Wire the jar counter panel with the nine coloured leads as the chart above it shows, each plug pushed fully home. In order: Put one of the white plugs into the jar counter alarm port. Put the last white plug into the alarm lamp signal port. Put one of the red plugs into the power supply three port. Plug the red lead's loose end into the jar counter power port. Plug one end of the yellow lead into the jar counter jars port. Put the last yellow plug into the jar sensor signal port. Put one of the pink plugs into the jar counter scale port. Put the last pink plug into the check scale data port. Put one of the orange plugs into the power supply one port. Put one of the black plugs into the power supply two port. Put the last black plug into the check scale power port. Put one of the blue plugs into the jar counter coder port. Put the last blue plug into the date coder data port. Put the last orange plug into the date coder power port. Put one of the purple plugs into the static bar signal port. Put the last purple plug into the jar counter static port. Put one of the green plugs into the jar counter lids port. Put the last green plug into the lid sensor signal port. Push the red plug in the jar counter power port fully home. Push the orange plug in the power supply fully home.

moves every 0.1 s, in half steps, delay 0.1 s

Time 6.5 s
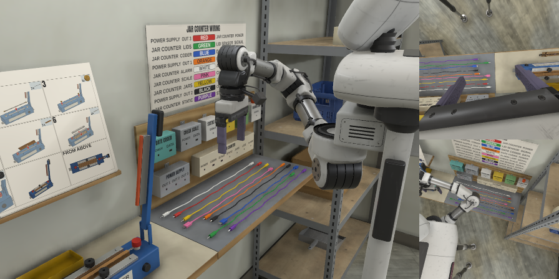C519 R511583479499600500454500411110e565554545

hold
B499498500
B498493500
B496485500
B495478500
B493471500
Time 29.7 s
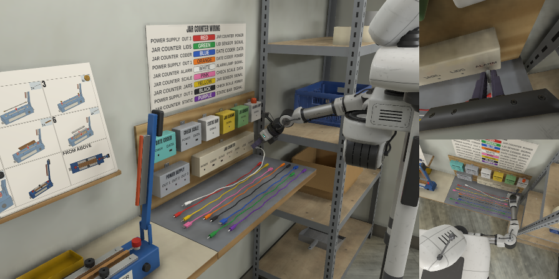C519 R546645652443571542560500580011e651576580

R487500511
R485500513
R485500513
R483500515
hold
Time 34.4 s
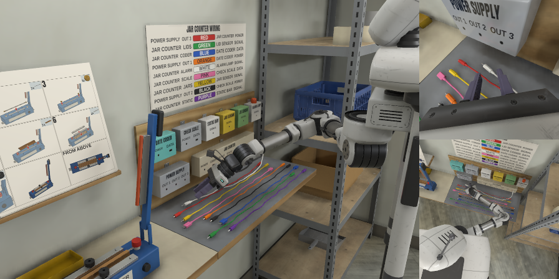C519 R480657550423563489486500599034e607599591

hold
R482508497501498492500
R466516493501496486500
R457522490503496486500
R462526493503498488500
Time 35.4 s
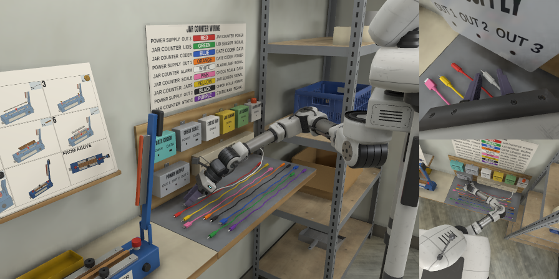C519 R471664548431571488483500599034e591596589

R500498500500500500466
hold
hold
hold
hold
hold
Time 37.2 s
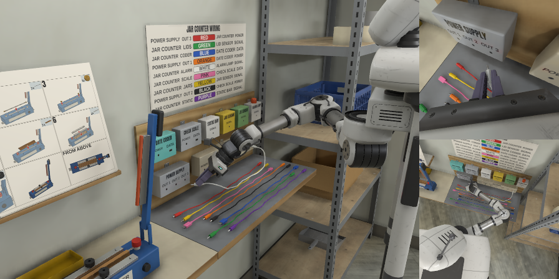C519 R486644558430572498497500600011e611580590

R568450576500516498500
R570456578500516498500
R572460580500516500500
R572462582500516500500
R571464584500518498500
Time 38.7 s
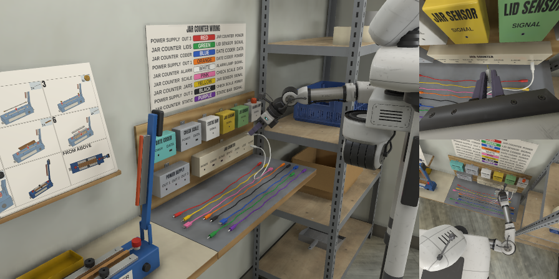C519 R541616620437573527540500592011e663568570

R567472590500518498500
R563474593500518500500
R556476597500520500500
R540482598502520502500
R521490590504518502500
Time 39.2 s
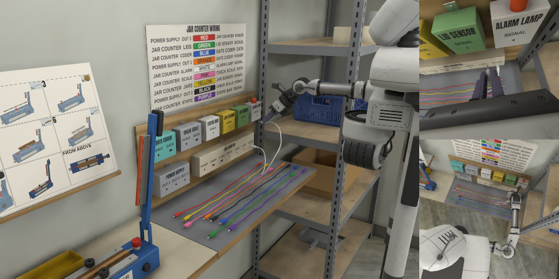C519 R558609644443573537555501584011e664569570

R498500568504514502500
R486504545502508502500
R486504523502504502500
hold
hold
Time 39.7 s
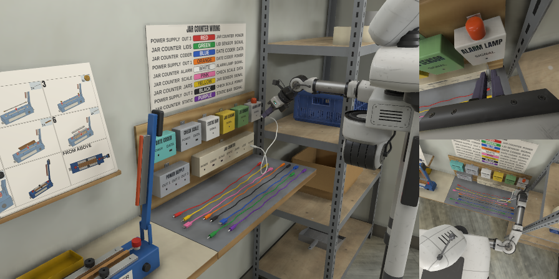C519 R557609657445571543562500579011e659570574

hold
hold
hold
hold
R494500505500500500504
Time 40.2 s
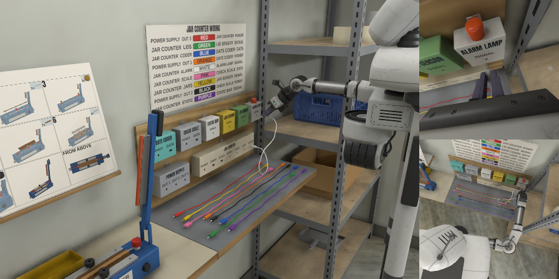C519 R557609657445571543562500579011e659570574

R485502511500498500500
R481502514
R483500513
R487498511
R487500509
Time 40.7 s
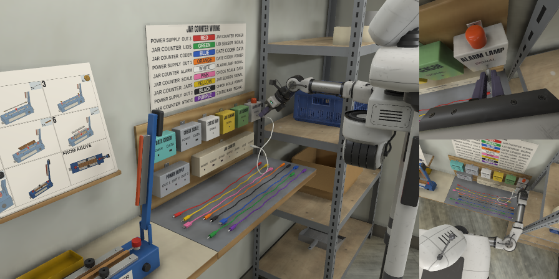C519 R554609659445571543561500579011e656571576

R485500509
R485500511
R485500511
R483500511
R485500511
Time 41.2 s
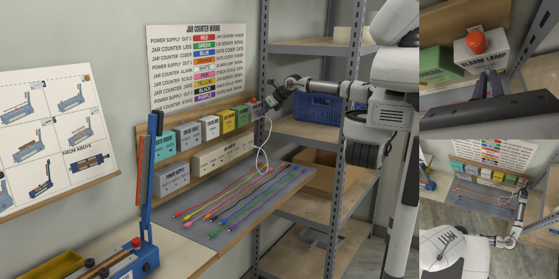C519 R552609661445572542561500579011e653571578

R489502507504500502504
R496500504
R500500500
R500500498
hold
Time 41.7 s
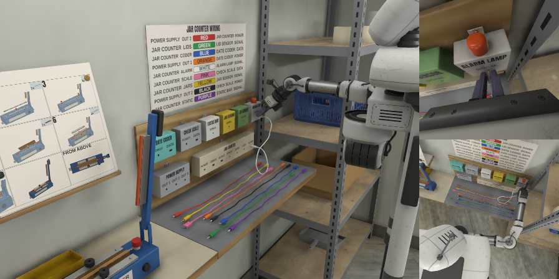C519 R552609661445571543561500579011e653571578

hold
hold
hold
R500500500498500500510
R500500500498500500508
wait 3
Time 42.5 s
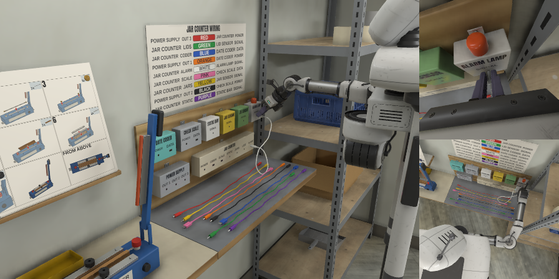C519 R552609661445571543561500579012e653571578

hold
R502500498
R504502498502498502500
R506502498502496502481
hold
hold
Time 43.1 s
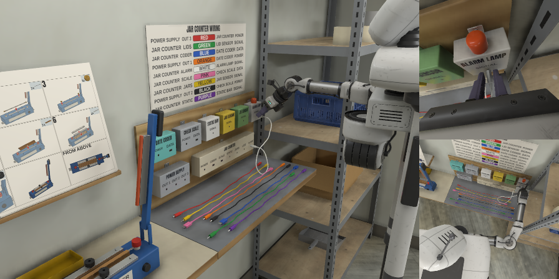C519 R552609661443571543560500580019e654572577

hold
hold
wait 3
R496500502
R494500504502500502500
R492500505502504502500
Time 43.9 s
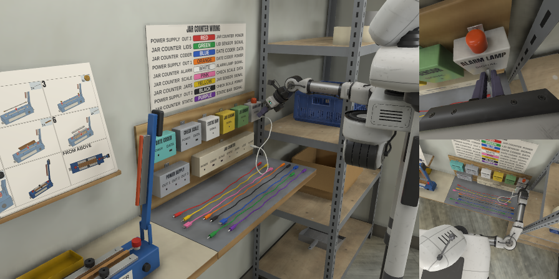C519 R552609661443571542560500580011e654573577

R490500505502506500500
R489500507498506496500
R487498507495502494500
R487498509496498496500
R487500511500494500500
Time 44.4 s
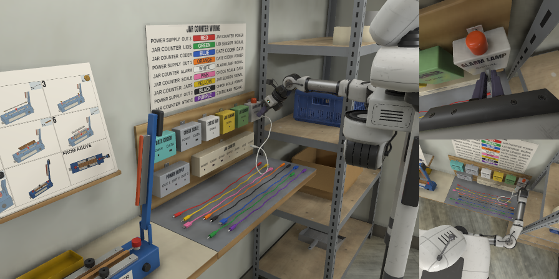C519 R552609661448575541562500578011e652570578

R487500509505496506500
R489500507505502508500
hold
hold
R496498502
R500498498
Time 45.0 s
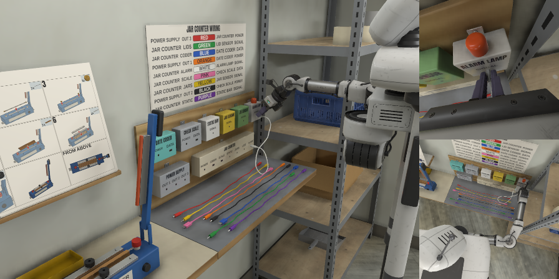C519 R551609661445573541561501579011e652571578

R502498498
R502498498502500500500
hold
hold
R502498498500500500510
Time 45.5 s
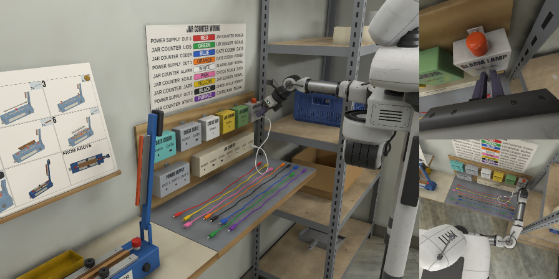C519 R551609661445572543561500579011e653571578

hold
hold
hold
R502496498
R509486493
R516470479500498500500
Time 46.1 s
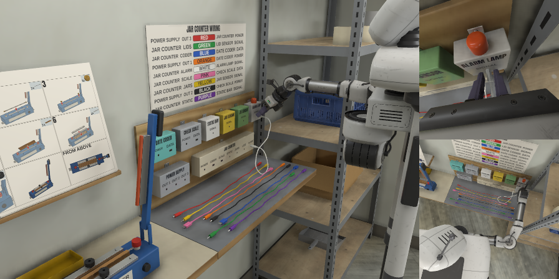C519 R552608661445572543561500579021e654570577

R516458453500494500500
R506456428500488500505
R485474409500482500500
R466492399500476500500
R452510394498474500500
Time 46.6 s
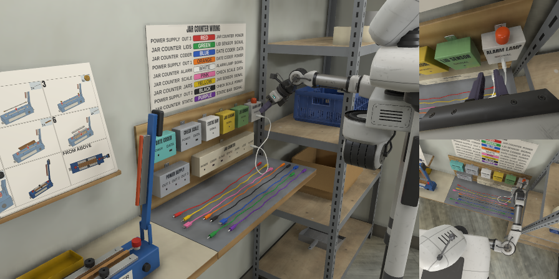C519 R552600645441572538554499584022e660566572

R446520395498474500500
R442526399500476502500
R440528401500476502500e491502507
R440532403500476500500e485500511
R441532405500474500500e479506516
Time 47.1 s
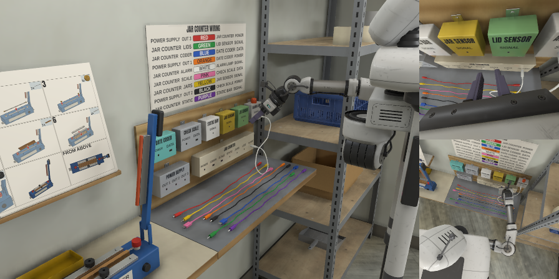C519 R538606619434571524534500594026e661567571

R439536407500474500500e474510520
R439538407498476500500
R439540407498476500500
R439540409500476502500
R439542411500476502500
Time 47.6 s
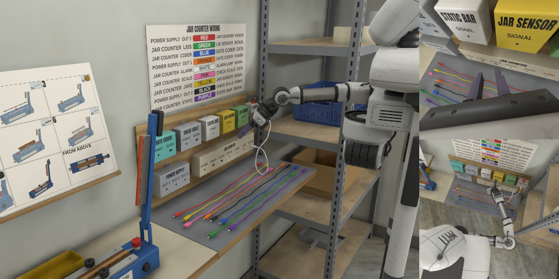C519 R522615595431572509513500599026e653568576

R439542413500478500500
R439544413500478500500
R439544413500478500500
R439546413498478500500
R439546415500478500500
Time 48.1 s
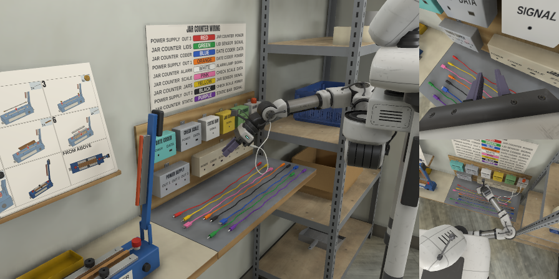C519 R504628571430571494491500600026e634572585

R439548415500478500500
R439548415500478502500
R439548417500478502500
R441548417500478500500
R438550419500478500500
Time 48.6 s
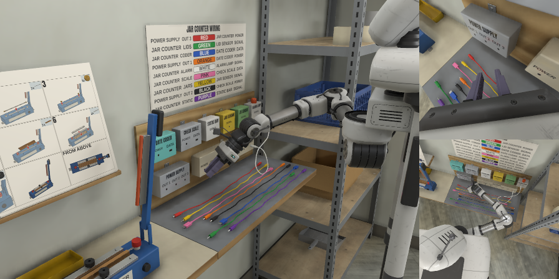C519 R490639552432571482474500596026e616577589

R440552421500478500500
R443556433500480500500
R450556444500482500500
R461548461500486502500
R474536476500490502500
